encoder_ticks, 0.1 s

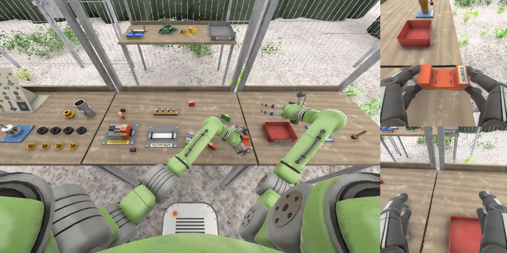R joints 43 -3 53 75 69 -100 82, 589 -466 213, 81 7 -58, 9 -100 0, 126, tips 18 -74 147, 18 74 147, -18 74 147, -18 -74 147. L joints -39 -2 64 35 65 -78 53, 436 -298 97, -2 -79 -62, -100 3 0, 76, tips 18 46 146, 18 -46 146, -18 -46 146, -18 46 146. Torso joints 721. Base. Head 0 54. Camera 106 -3 717, 58 0 -81, 0 -100 0
2540,2015,2646,2897,2830,916,2978,126,18,-74,147,18,74,147,-18,74,147,-18,-74,147,1599,2020,2779,2449,2788,1159,2646,76,18,46,146,18,-46,146,-18,-46,146,-18,46,146,721,0,0,2048,2048,2667

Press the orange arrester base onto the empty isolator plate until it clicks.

2539,2014,2646,2898,2829,916,2979,126,18,-74,147,18,74,147,-18,74,147,-18,-74,147,1669,1939,2847,2491,2837,1077,2650,61,18,-4,128,18,21,114,-18,21,114,-18,-22,113,721,0,0,2048,2047,2667
